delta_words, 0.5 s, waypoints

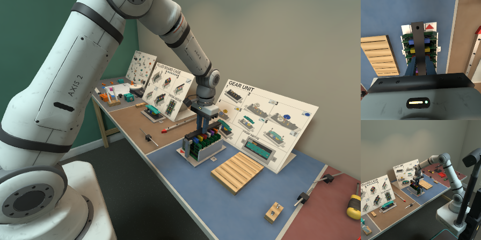R 105 387 591, 0 100 0, -62 0 78, 23. Base. Camera 517, 2 51 86, 100 -3 0

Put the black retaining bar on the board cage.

R down 9 close 23 B500500500
